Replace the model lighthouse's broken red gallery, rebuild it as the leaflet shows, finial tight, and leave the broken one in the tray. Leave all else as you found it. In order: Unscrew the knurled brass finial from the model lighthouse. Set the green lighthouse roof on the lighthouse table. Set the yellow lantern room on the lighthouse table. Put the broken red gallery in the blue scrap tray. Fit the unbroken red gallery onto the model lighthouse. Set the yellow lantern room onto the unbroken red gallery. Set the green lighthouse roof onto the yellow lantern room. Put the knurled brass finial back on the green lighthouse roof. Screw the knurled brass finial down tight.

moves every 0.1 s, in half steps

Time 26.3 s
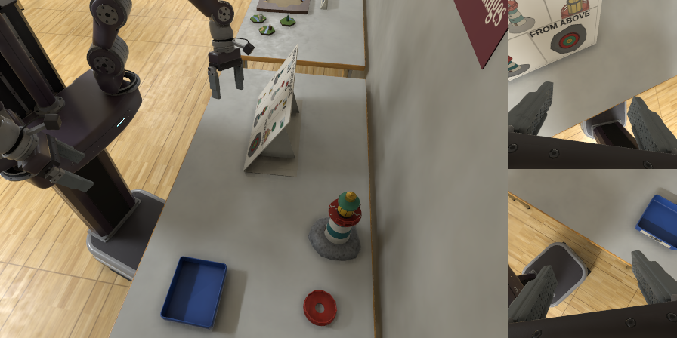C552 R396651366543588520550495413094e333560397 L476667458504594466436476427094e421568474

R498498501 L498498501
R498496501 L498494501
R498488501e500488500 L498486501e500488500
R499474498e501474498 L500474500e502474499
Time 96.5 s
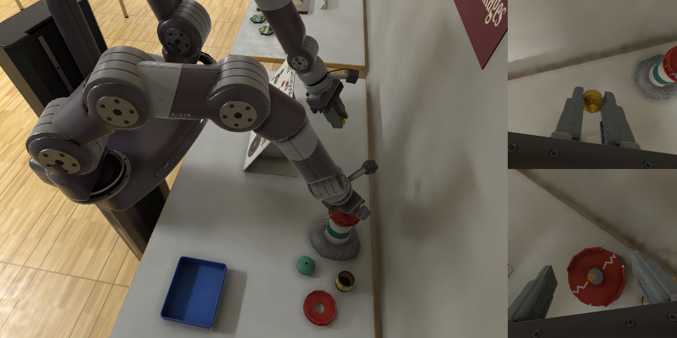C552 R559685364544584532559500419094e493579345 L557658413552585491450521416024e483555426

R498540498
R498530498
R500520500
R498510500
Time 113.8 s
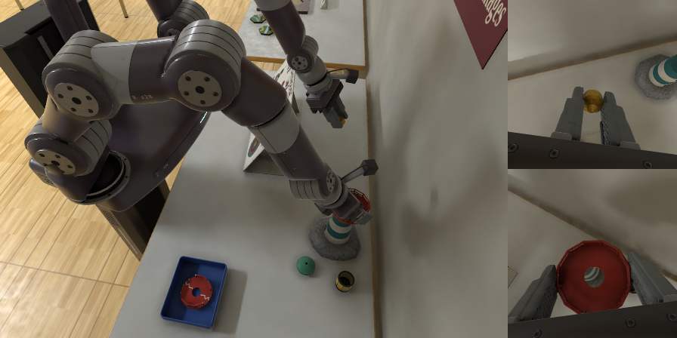C552 R555665353552580530551500414085e484561338 L557658413552585491450521416024e483555426

R522500565500484500500
R516512546500488500500
R507520525
R501524512
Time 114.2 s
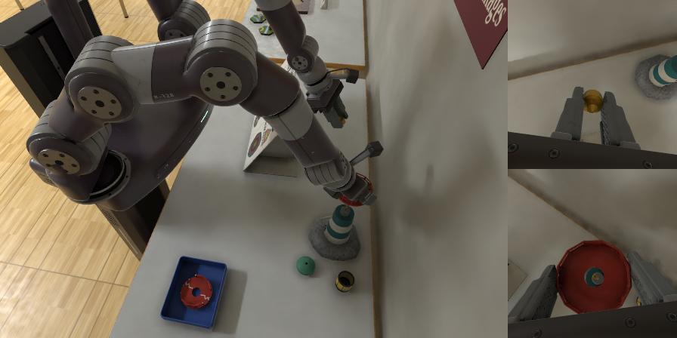C552 R559667364549580535558500419085e488564343 L557658413552585491450521416024e483555426

R498514502
hold
R498498498
hold
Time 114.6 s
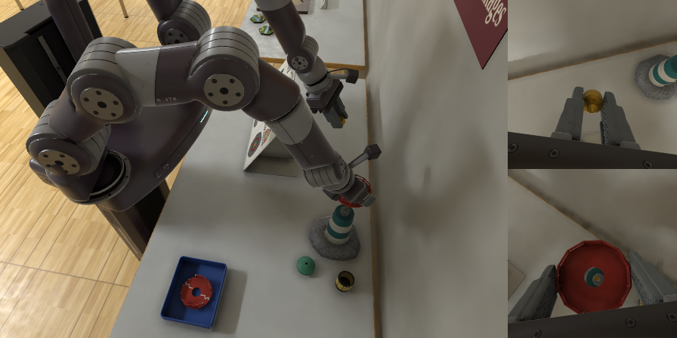C552 R559669364549580535558500419085e489566344 L557658413552585491450521416024e483555426

hold
hold
hold
R495496497
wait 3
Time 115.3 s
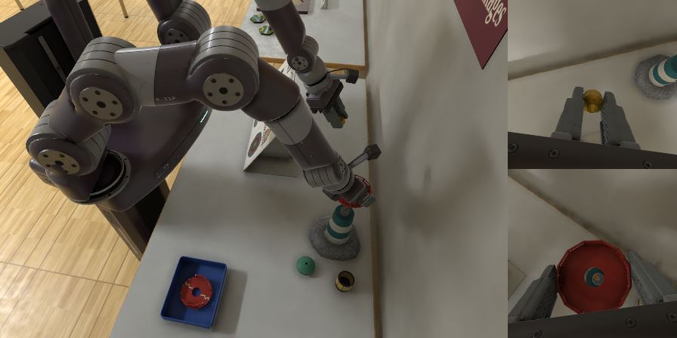C552 R559669364549580535558500419085e489566343 L557658413552585491450521416024e483555426

R498516500
R498534500
R498548498
R498554498
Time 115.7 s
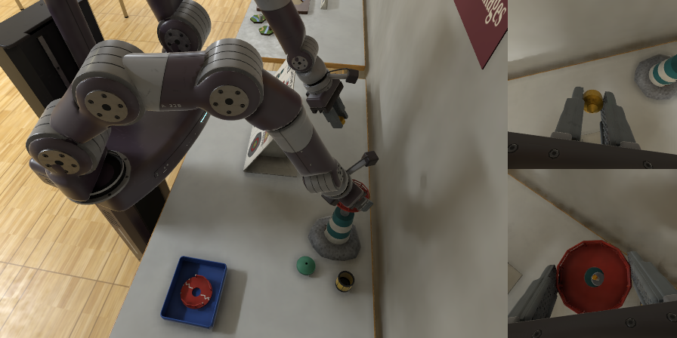C552 R559676364549580535558500419085e490572343 L557658413552585491450521416024e483555426

R498552498
R498544498
R498532498
R496524499
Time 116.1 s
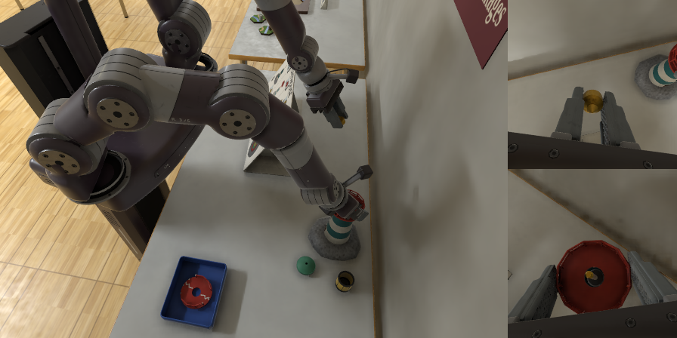C552 R558686364549580535558500419085e492581343 L557658413552585491450521416024e483555426

R496512499
R498502500
hold
hold
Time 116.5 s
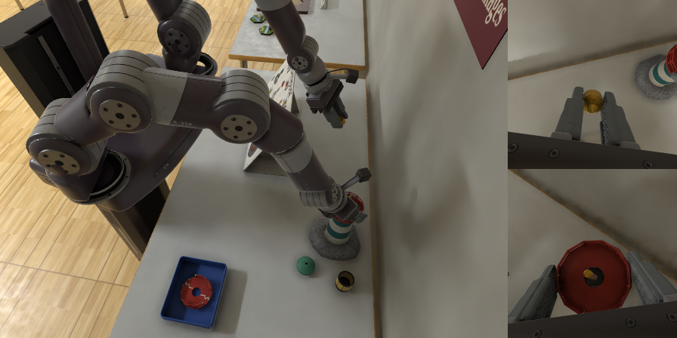C552 R558688364549580535558500419085e492583344 L557658413552585491450521416024e483555426

R498498498
R498502498
R498506498
R498506498
R496508501
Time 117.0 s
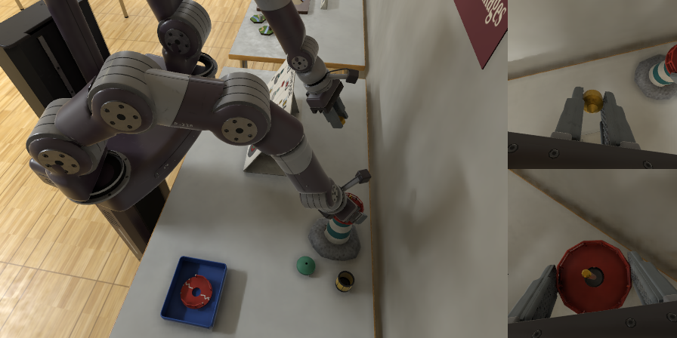C552 R559690364549580535558500419085e493584343 L557658413552585491450521416024e483555426

R496508501
R498506498
R498506498
R498508498
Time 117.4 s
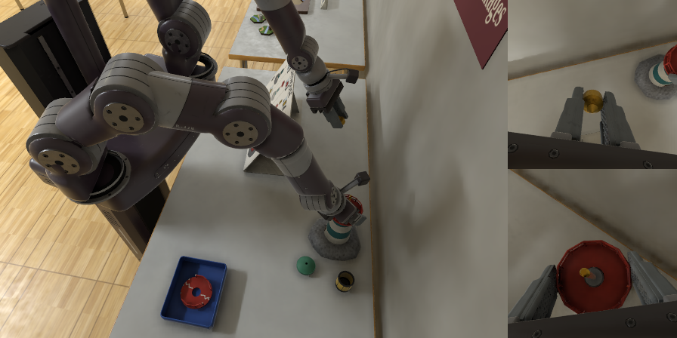C552 R558692364549580535558500419085e493586343 L557658413552585491450521416024e483555426

R498508500
R498506500
R498498498
hold
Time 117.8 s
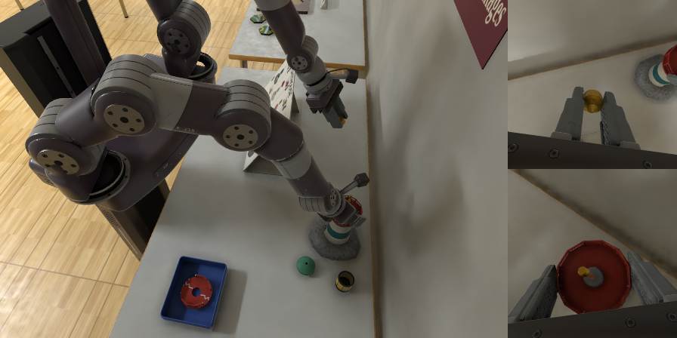C552 R558693364549580535558500419085e493587343 L557658413552585491450521416024e483555426

R498498500
hold
hold
hold
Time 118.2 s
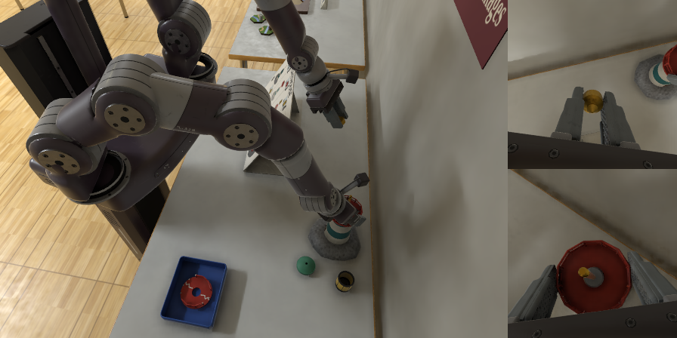C552 R558693364549580535558500419085e493587343 L557658413552585491450521416024e483555426

R498498498500500500510
hold
hold
hold
R489482494
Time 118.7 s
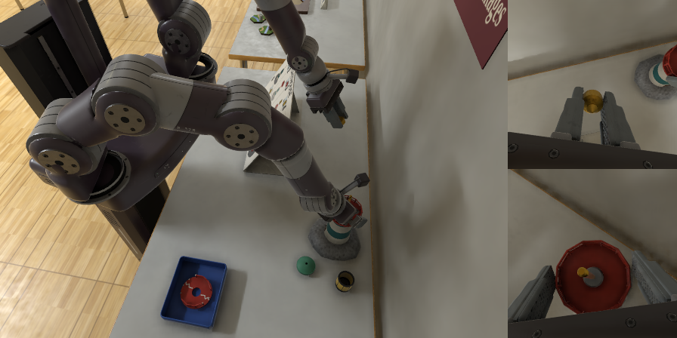C552 R558693364549580535558500419094e493587343 L557658413552585491450521416024e483555426

R479462488
R467444478
R461436471
R468444464500502500500
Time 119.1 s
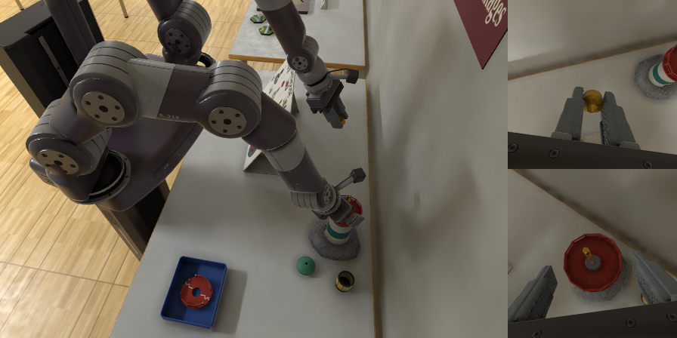C552 R553682359549580534558499418094e488575341 L557658413552585491450521416024e484555426

R480462455502504500470
R496488442502510500500
R509510428500514500500
R520530420500516500500
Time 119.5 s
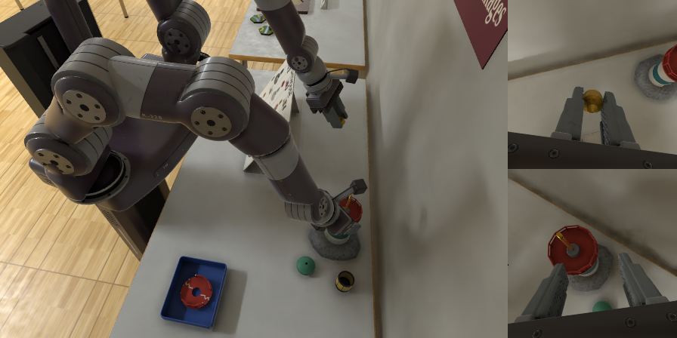C552 R552679347552579532552500415064e487572334 L557658413552585491450521416024e484555426

R523544417500518500500
R519562428500516500500
R515576444500514498500
R512582461500510498500
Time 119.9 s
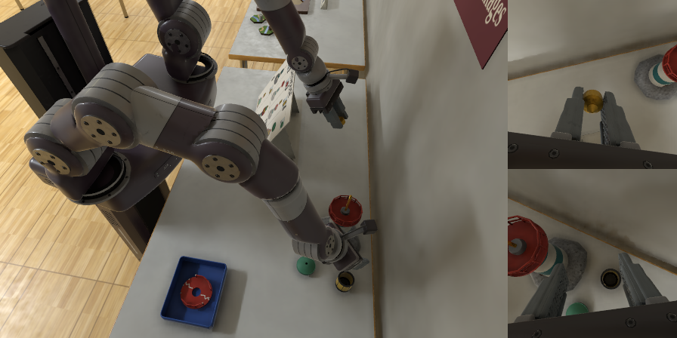C552 R556690333554579527543501410064e490586325 L557658413552585491450521416024e483555426

R507582474498506498500
R503574485498504498500
R500562492
R499548496500502498500
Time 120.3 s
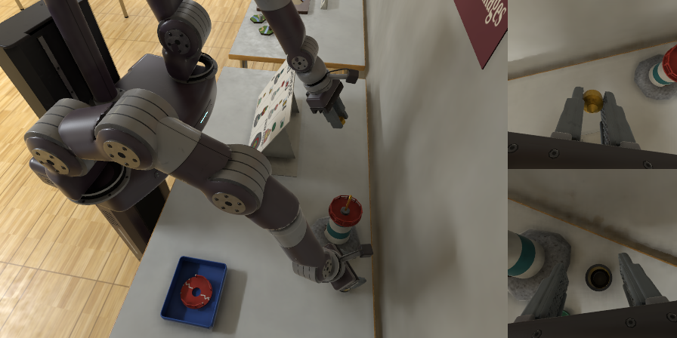C552 R558709328556579525540501408064e491603323 L557658413552585491450521416024e483555426

R500534498
R500518498
R498504500
hold
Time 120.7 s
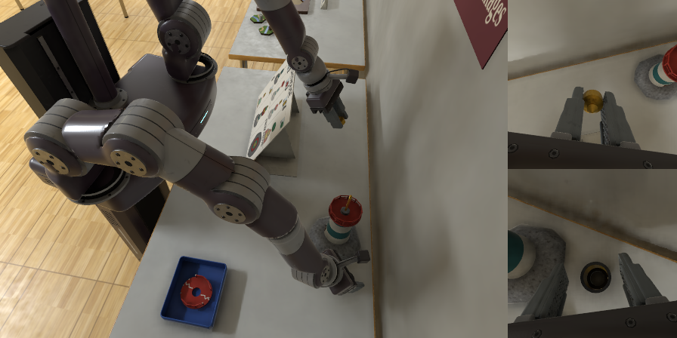C552 R558714328556579524539500408064e491608323 L557658413552585491450521416024e483555426

R498498500
R498502500500500500494
R498514500
R498526498
